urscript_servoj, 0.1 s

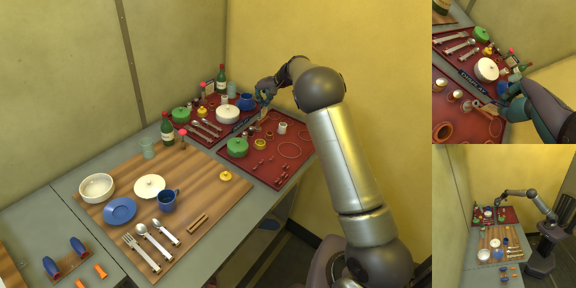R joints 42 48 -36 68 66 47 -84, 442 -560 106, -2 -21 -98, 95 -30 4, 0, tips 15 39 124, 25 51 125, 6 54 125, -10 43 55, -22 42 51. Torso joints 588. Base. Camera 256 357 707, 29 -69 -67, -92 -40 1
servoj([0.7248, 0.8383, -0.6282, 1.1920, 1.1580, 0.8250, -1.4607])
rq_move(255)
set_thumb([0.015, 0.039, 0.124])
set_index([0.025, 0.051, 0.125])
set_middle([0.006, 0.054, 0.125])
set_ring([-0.010, 0.043, 0.055])
set_little([-0.022, 0.042, 0.051])
set_torso([0.588])
set_base([0.000, 0.000, 0.0000])

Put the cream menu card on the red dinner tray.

servoj([0.7258, 0.8418, -0.6222, 1.1974, 1.1642, 0.8145, -1.4696])
set_thumb([0.016, 0.050, 0.120])
set_index([0.023, 0.044, 0.123])
set_middle([0.006, 0.049, 0.122])
set_ring([-0.010, 0.044, 0.055])
set_little([-0.021, 0.042, 0.051])
